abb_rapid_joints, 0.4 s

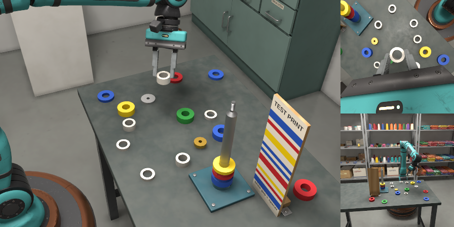R joints 1 -2 106 -20 93 -49, 570 -81 180, -29 -33 -90, -76 65 0, 38. Camera 119 -851 812, 39 64 -66, 85 -52 1
MoveAbsJ [0.7,-1.7,106.0,-19.7,92.8,-48.5], vmax, fine, tool0;
g_MoveTo 38.1;

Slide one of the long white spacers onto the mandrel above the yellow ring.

MoveAbsJ [10.0,-1.5,99.8,-22.7,95.2,-59.3], vmax, fine, tool0;
g_MoveTo 29.0;
